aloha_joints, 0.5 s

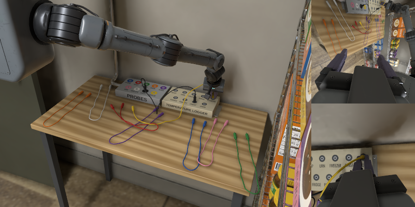R joints 58 44 -73 26 -41 10 63, 640 -574 67, 49 6 -87, 11 -99 -1, 12. L joints 37 64 -24 136 -74 18 138, 351 144 372, 3 -73 -68, -32 -65 69, 94. Torso joints 568. Base. Camera -647 -811 844, 77 33 -54, 39 -92 0
[0.650, 1.112, -0.412, 2.365, -1.283, 0.311, 2.401, 1.00, 1.017, 0.768, -1.282, 0.459, -0.717, 0.181, 1.104, 0.12, 0.568, 0.000, 0.000, 0.000]

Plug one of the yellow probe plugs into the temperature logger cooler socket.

[0.648, 1.116, -0.409, 2.369, -1.282, 0.314, 2.404, 1.00, 1.022, 0.699, -1.331, 0.329, -0.719, 0.230, 1.079, 0.01, 0.567, 0.000, 0.000, 0.000]
